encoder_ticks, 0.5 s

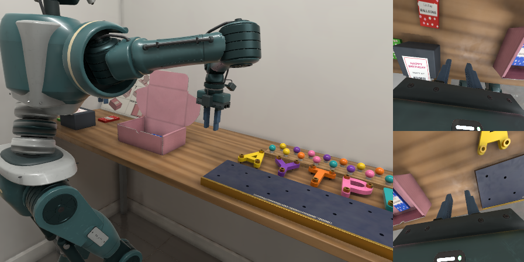R joints 117 65 -124 116 95 -76 48, 405 -297 142, 3 1 -100, 1 -100 -1, 30. L joints 76 70 -76 131 87 -94 60, 334 264 141, -1 0 -100, 0 -100 0, 34. Torso joints 401. Base. Camera -322 -797 408, 75 58 -31, 63 -77 7
3380,2782,641,3372,3133,1185,2590,30,2913,2848,1180,3544,3039,980,2734,34,401,0,0,2048

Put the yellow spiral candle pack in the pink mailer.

3377,2867,661,3206,3141,1113,2358,30,2913,2848,1180,3544,3039,980,2734,34,401,0,0,2048
